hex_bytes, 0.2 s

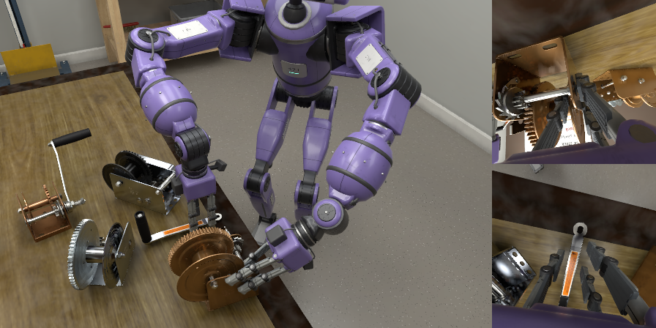R -125 868 825, 0 100 0, 44 0 -90, 40. L -12 818 589, -81 53 -26, 31 1 -95, 19. Camera 907, 0 64 77, 100 -1 0

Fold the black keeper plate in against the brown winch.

7FB80A896800800800B0F800800800800800800FFF
